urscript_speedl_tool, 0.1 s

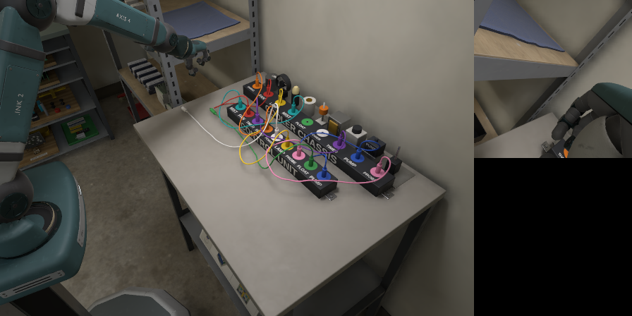R -161 528 981, 6 97 22, 54 -21 81, 10, tips 18 29 106, 17 65 108, 7 43 74. Base. Camera 1537, -5 69 72, 100 8 0

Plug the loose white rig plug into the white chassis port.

speedl(in_tool([0.051, -0.096, 0.026, 0.15, 0.43, 0.51]), a=5)
rq_move(228)
set_thumb([0.000, 0.000, 0.000])
set_index([0.000, 0.000, 0.000])
set_middle([0.000, 0.000, 0.000])
set_base([0.000, 0.000, 0.00])
